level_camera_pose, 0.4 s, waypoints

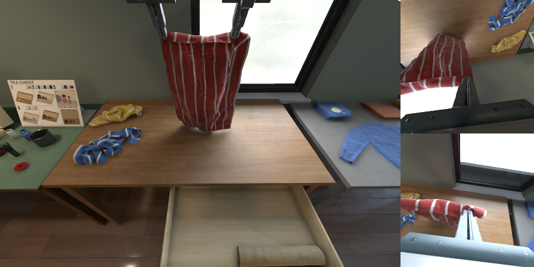R 122 124 617, 0 82 57, 100 0 0, 2. L -131 125 616, 0 82 58, -100 0 -1, 3. Base. Head 0 45. Camera 1463, 0 71 70, 100 0 0
R530531404500582557600500500002 L467531404500582558400500499003 B500500500 E500500

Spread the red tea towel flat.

R530520404500582557600500501000 L467520404500582558400500499004 E500499
